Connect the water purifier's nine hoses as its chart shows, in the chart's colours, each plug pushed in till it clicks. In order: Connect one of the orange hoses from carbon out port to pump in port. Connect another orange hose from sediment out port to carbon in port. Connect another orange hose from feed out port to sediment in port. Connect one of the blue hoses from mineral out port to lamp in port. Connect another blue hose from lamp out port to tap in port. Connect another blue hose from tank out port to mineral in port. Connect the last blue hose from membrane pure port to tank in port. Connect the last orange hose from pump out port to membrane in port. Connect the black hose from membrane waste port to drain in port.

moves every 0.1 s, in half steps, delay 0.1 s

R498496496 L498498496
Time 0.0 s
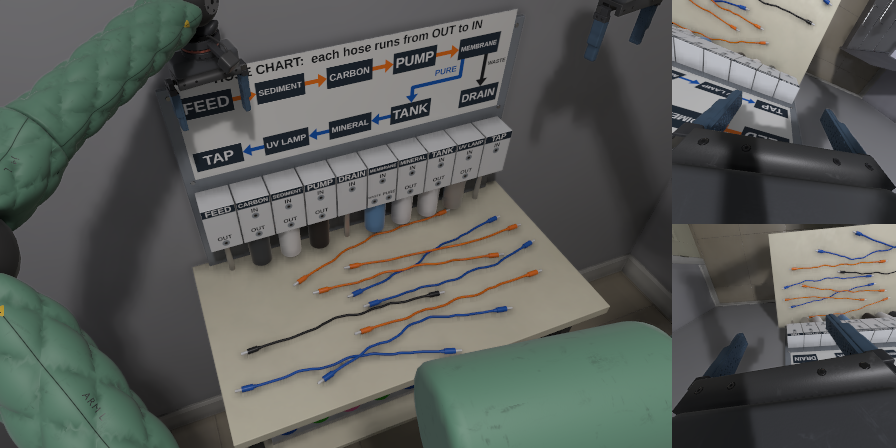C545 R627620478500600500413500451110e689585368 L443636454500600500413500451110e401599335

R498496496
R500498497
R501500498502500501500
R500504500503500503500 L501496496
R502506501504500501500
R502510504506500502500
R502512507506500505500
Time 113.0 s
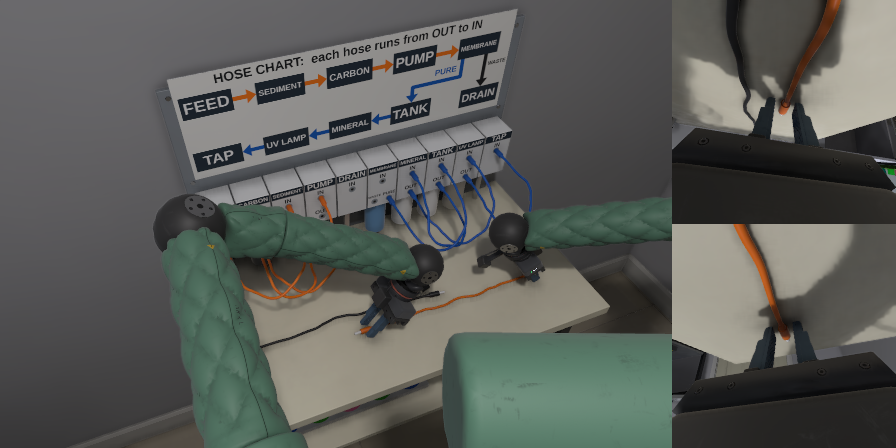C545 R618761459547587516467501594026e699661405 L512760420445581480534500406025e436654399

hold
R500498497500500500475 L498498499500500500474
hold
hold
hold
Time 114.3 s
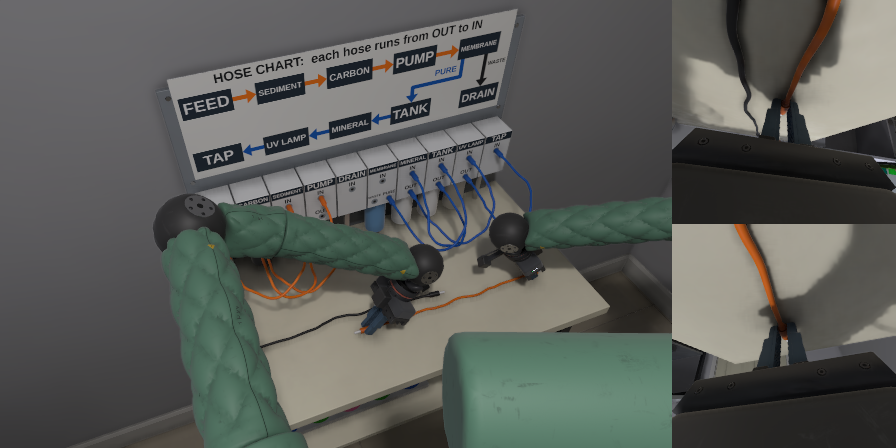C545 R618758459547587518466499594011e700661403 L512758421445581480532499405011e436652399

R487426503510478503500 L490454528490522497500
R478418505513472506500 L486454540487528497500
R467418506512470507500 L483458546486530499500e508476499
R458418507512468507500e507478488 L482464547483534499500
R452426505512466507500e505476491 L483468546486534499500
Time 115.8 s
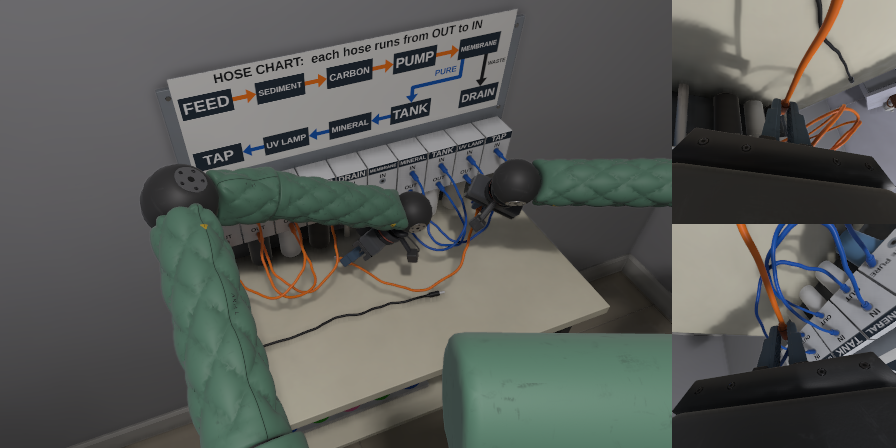C545 R574707469488582556410467528011e699645402 L500735454434575506450463422010e437634396

R419470530503464513500 L483480537491534508500
R415478532503464513500e461494535 L482480535491534508500
R416490530501466514500e460500537 L482482532491534508500
R415500529501466514500e457508540 L482482529491534511500
R416516524500466513500e455518543 L483480527493534512500
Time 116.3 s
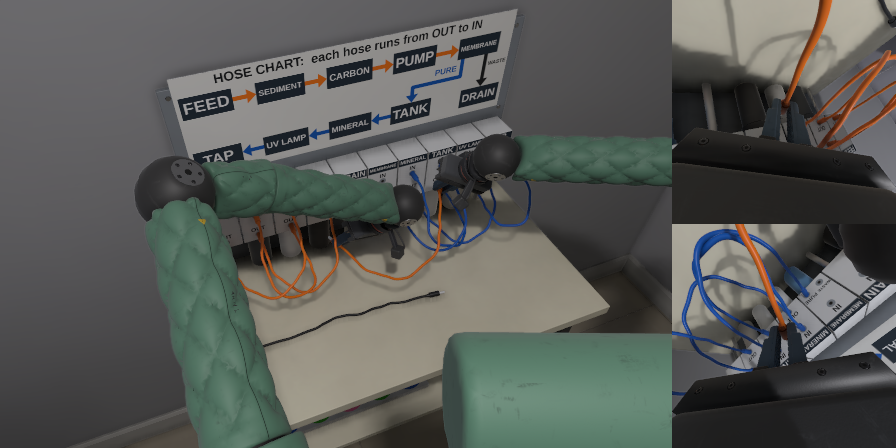C545 R552702478461578548410456498011e690644410 L495731464433571521432452445010e437629394

R416526522499466514500e447522547 L484482526493534512500
R424532518497470513500 L485484521494530511500
R439530515498476509500 L489486517497524507500
R451524509499480507500 L491488511498518506500
R466516504499488504500 L493492505499512504500
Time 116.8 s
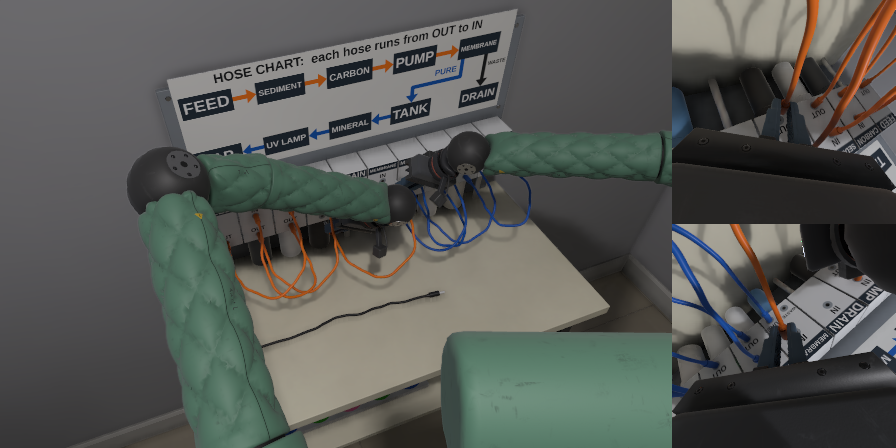C545 R532710485441574533419447475011e679649419 L491727471434566536425442468011e437624392

R483508502499494502500 L497494500500508503500
L498496499
hold
hold
R496498502 L495496503498498499500
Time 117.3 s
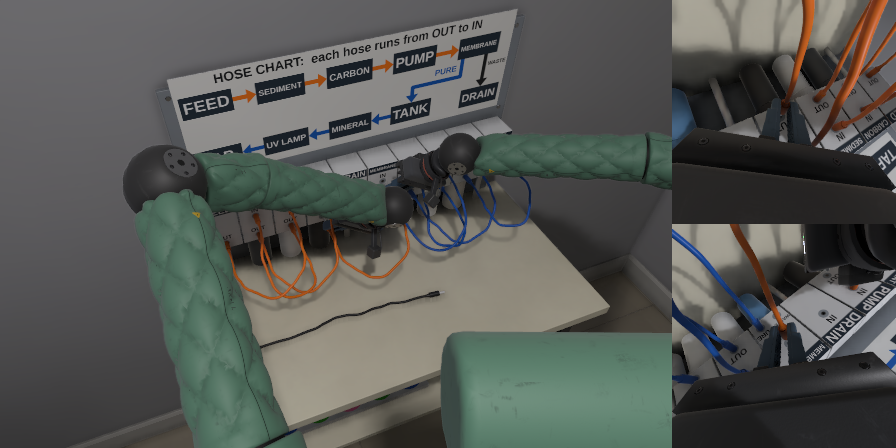C545 R529712485439573531421446471011e677650421 L491727471435565539424441472011e436623391

R492498507 L492496509500498497500
R492496509 L491498514
R491496511 L493498515
R491496514502500501500 L493496515
R492498517e479504514 L492496517502500501500
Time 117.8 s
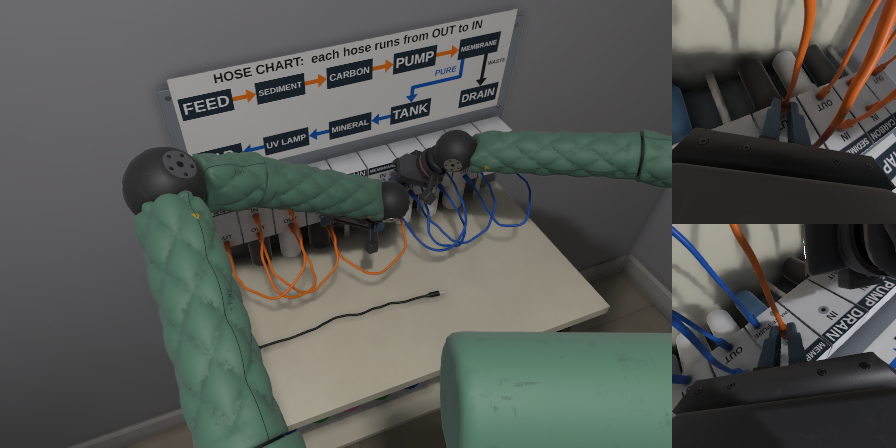C545 R527711489439573531421446471011e675650422 L489727475435566538424441472011e436624392

R489498520 L489498520504502501500
R488498524504502501500 L487498526
R488498524503500500500 L487498526502500501500
R487498528500500500500 L486498530500500500500
R486500530509506505500 L485500531509506502500
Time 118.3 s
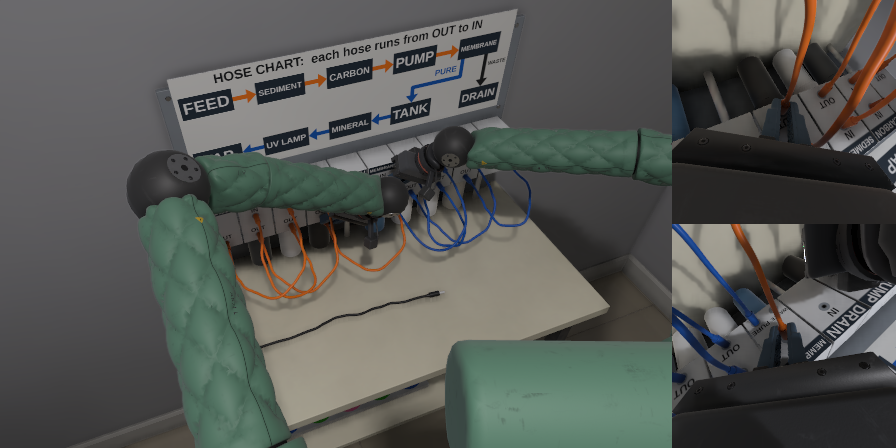C545 R526711490439575527421446471011e672650424 L489726477435568534424441472011e437626393

R485502529518512507500 L483502530519514505500
R487502526512508504500 L485500529513510503500
R488500524503500503500 L487498523503502500500
R488500524503500503500e489502507
Re491496505
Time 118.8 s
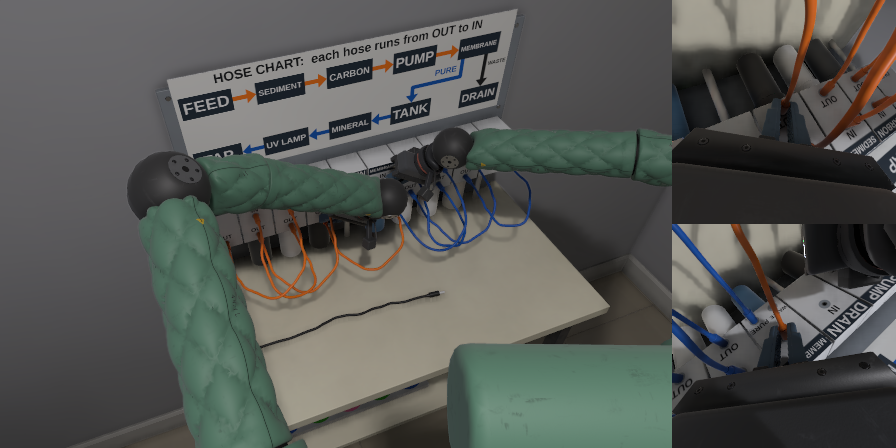C545 R526711491439573531421446471011e672650424 L488727478435566538424441472011e437626393

hold
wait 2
R488500521 L488498521
R494498508503502503500 L492498509503502500500
R498498496500500500500 L498496496501500498500
R501498493 L499496494
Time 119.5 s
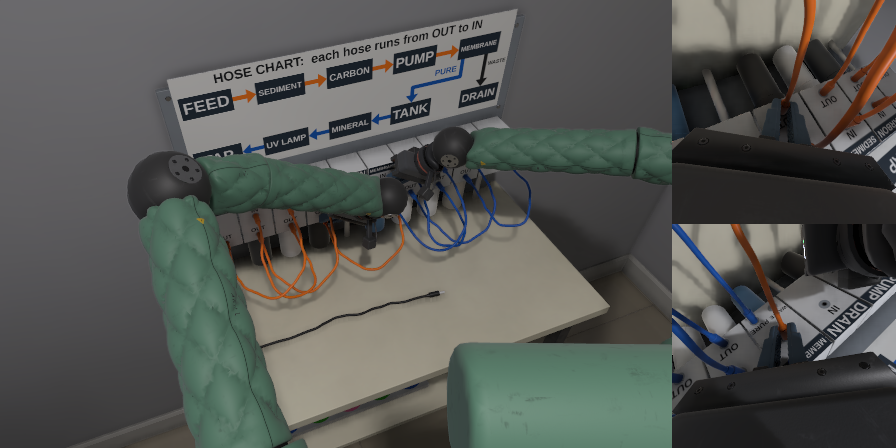C545 R526711491439573530421446471011e673649424 L488727478435566537424441472011e436625392

L498496493
hold
hold
R498498493500500500512 L497496495500500500512
hold
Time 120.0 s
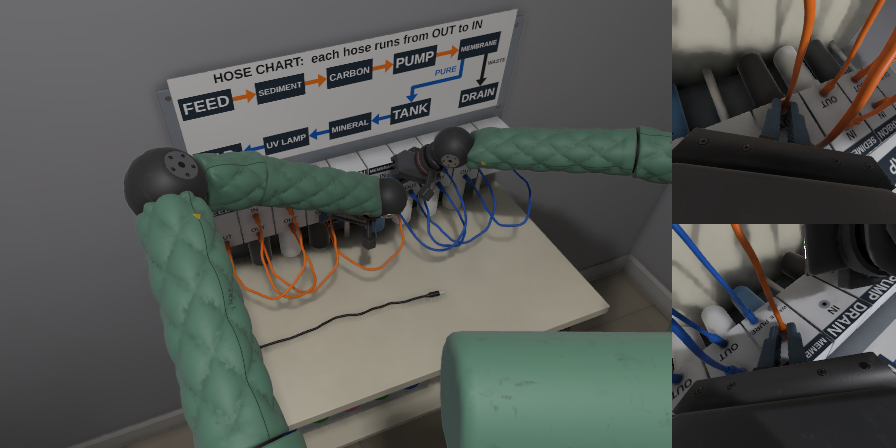C545 R526711491438573530421446471011e674649423 L488727478435566538424442472011e436625392

hold
hold
hold
L500498497
R504490495 L508492493
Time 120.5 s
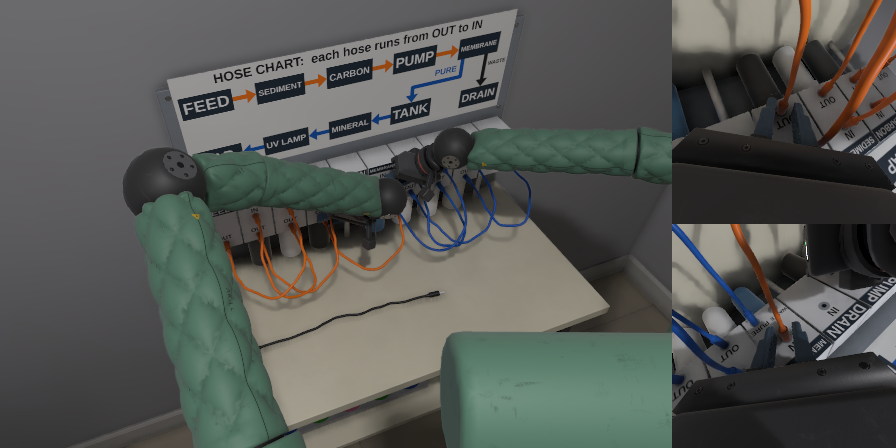C545 R526712490438573530421445471023e674649423 L488726477435566538424441472023e436624392

R516478490500502500500 L517480488
R535466485503504497500 L531466484503496497500
R555462483503506493500 L543456486503494493500
R572464478504510488500 L550450486503492487500
R586472470504514483500e547482461 L550446479504488483500
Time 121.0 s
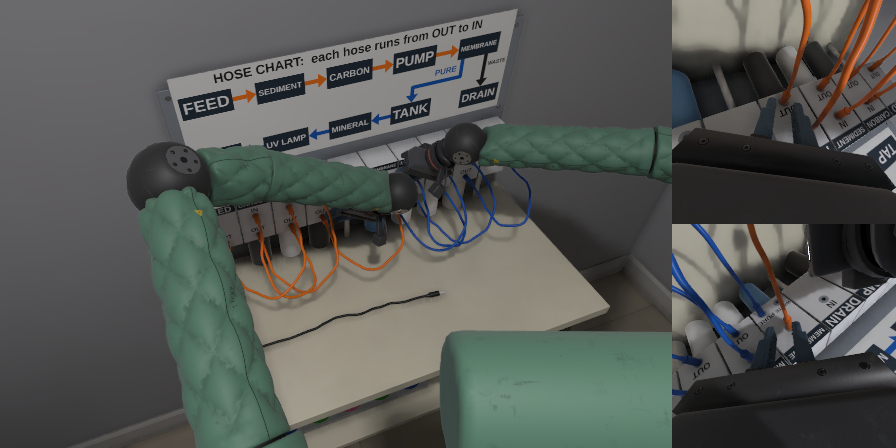C545 R536705488442574534418449473023e684646416 L497719475437568537423445469023e439620391

R579484456504518483514e540482463 L537452461505482481514
R558496441503526484500 L513462436507476482500e485492490
R536508434503532484500 L492472421507468485500e476492485
R519514433501536486500 L480482414504466488500e470500486
R509520435500536490500 L471494412503464490500e466504485
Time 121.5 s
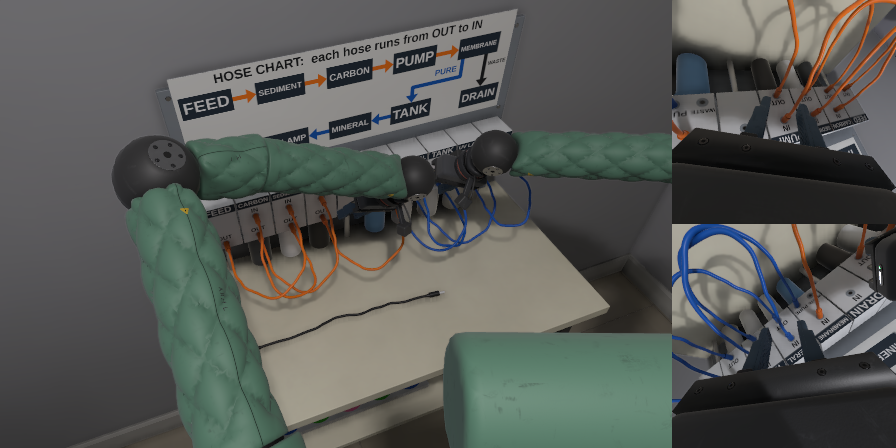C545 R553704474463580547408462492037e691641408 L502709460441576528424459449037e432616386

R505526440499536492500 L465500413503464493500
R505532440499536492500 L461504409505464494500
R503532443499536492500 L457508414505464494500
R503536446496536492500 L451514414505464494500
R503544451496536492500 L446522415505464494500
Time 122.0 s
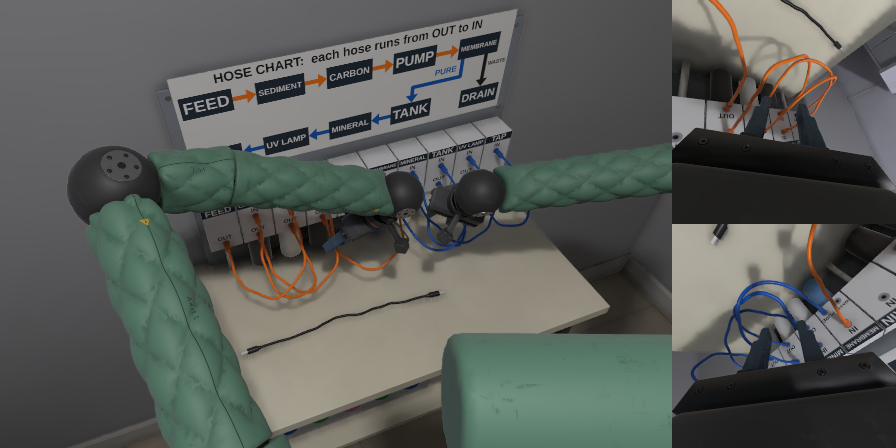C545 R555712458487582555408469525037e682640415 L492710436440579511443468424037e418616378

R506550458498536493500e446506538 L443528421504464495500e449520474
R507554462498536493500e443508539 L439534422504464495500e444524470
R511558465496536492500 L435540427507466495500e441530468
R510564469495536493500 L433546430508464496500
R510564475495536493500 L434548436508466496500
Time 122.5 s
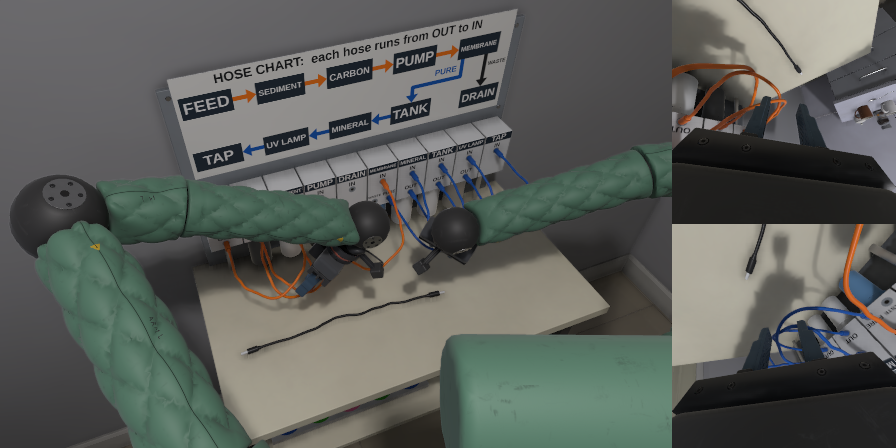C545 R557727448512584553420476555037e669643424 L475720415443582497469475408037e402622368

R510568478493536492500 L433552440508466496500
R507566482493536492500 L433554449508466496500
R504562485492534494500e449538531 L437558457510466498500e451544465
R502556488492534494500e449536528 L444558467511466499500e457544470
R495548491491534492500e449536525 L454554481511468499500e468542479
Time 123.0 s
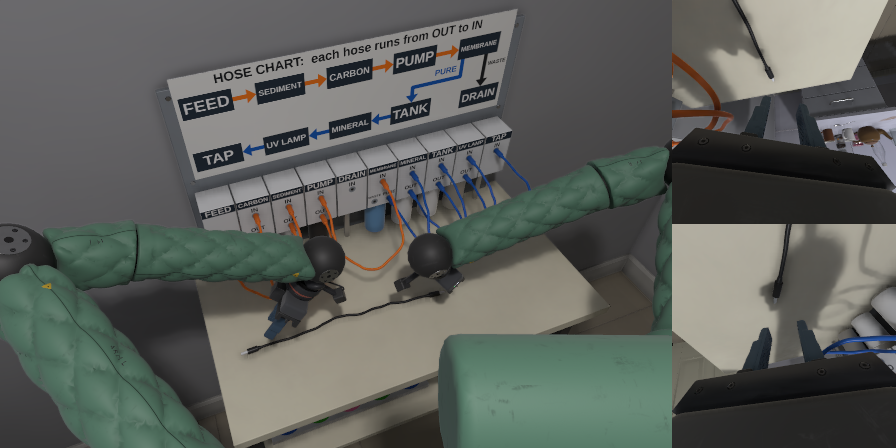C545 R559746444533586540442485580037e656652432 L458736402448584486501484401037e386633356

R488538493489534494500e447536524 L467554494513468500500
R481528498488534496500e451532522 L477552510516470500500
R477516500490532497500 L486546520513472500500
R474508500490528497500 L496540527512474502500
R476500501491522498500 L503530528509480502500
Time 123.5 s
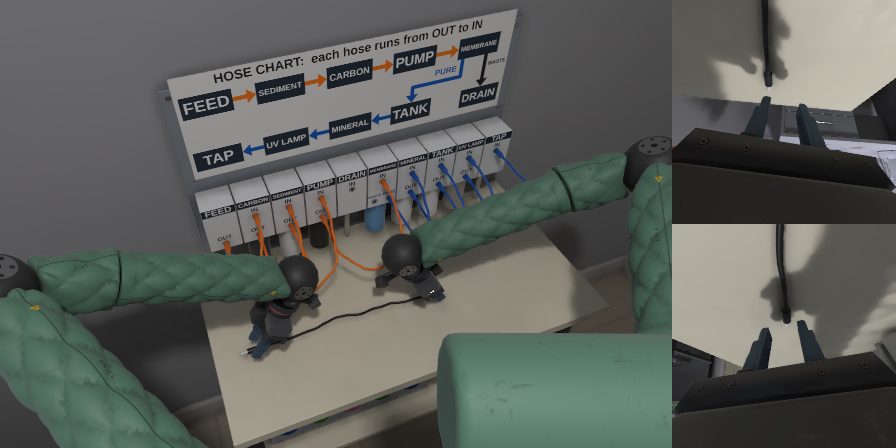C545 R554755443547586518470496595037e644659438 L450750403453586481529495405037e383642357

R480496502496516499500 L505520525507486501500
R489496501498508499500 L506510515504492501500
hold
hold
hold
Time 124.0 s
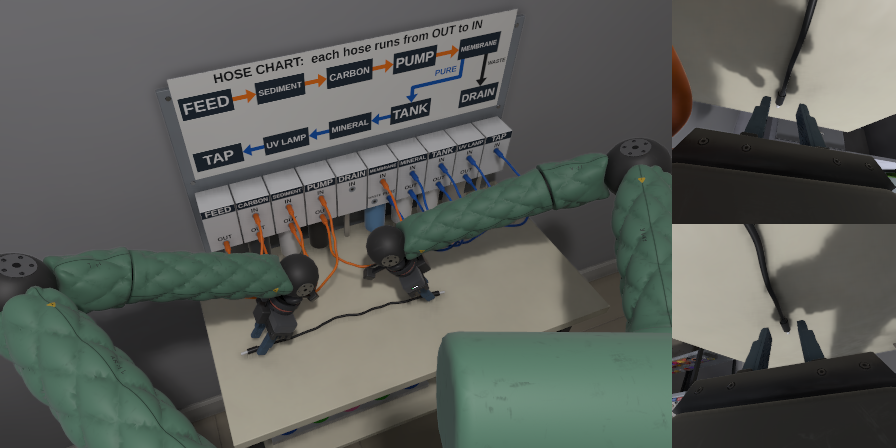C545 R551755443549586510479500598037e641660439 L451755408454586481538500408037e384644359

L500498500
hold
hold
R503498500 L501498498
L503498500
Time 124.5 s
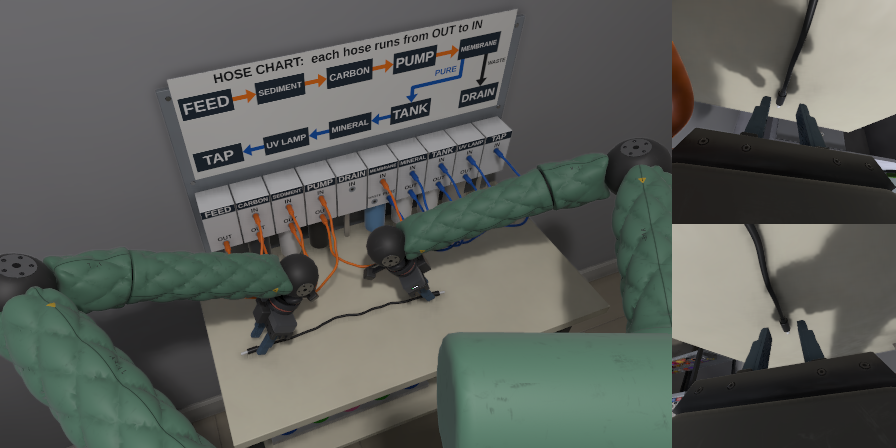C545 R551755444549586511479500598037e641660439 L451755408454587481538500407037e384644359

R503498500
hold
R501496498500502500500
R501498498500502500489 L497498497500498500489
R512504502 L487506497
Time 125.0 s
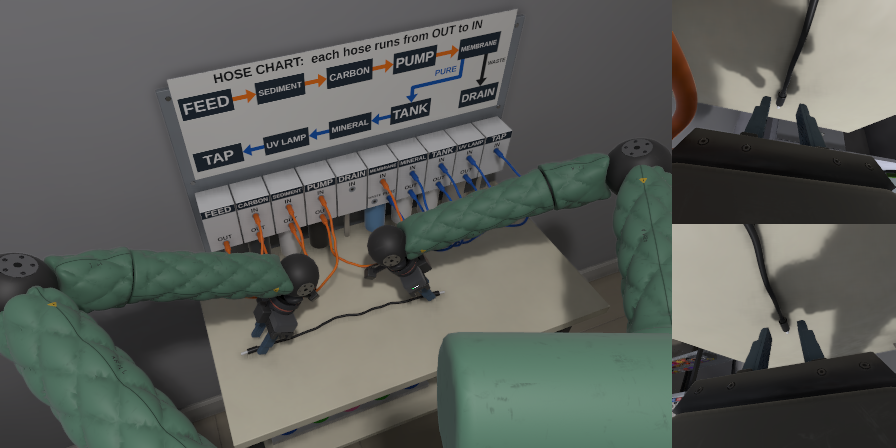C545 R551755444549586510480500598037e641661439 L451755408454587481538500408037e384644359

R523512503499502502500 L480514496501500498500
R517518501 L487518497
R508520499 L496518499
R501516498 L500514500
R501510498 L501510498
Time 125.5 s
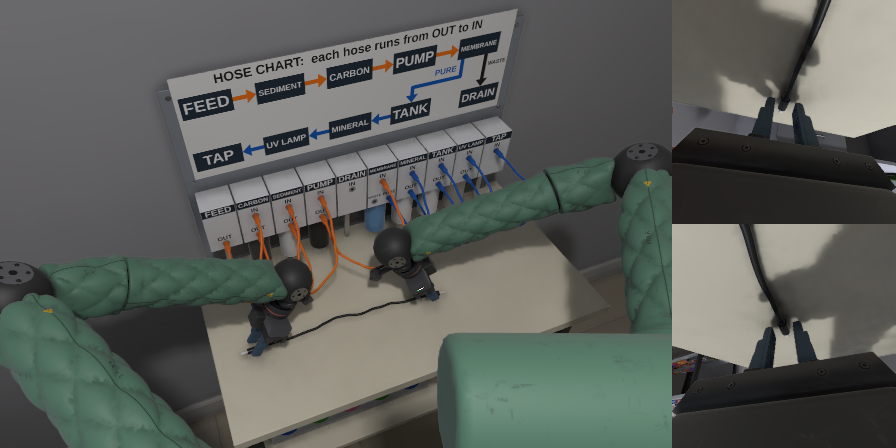C545 R554760445549587509481500598026e644663438 L448760408454587481538500408026e383647358

hold
hold
R500498497500500500474 L501498498500498500474
hold
L501498498500500500500
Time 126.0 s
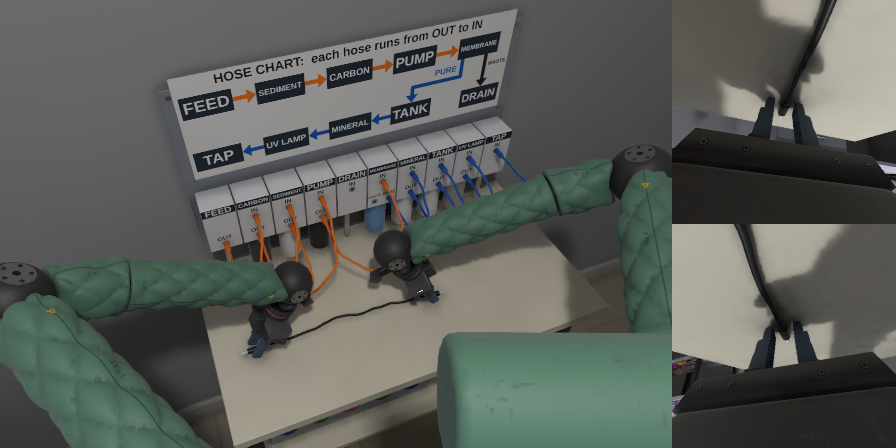C545 R554761445549587509481500598013e644664438 L448761408454587481539500408025e383648359

R501498498
hold
hold
R504480495500496500500 L502484494500504500500
R506462489497492500500 L506468489502508501500
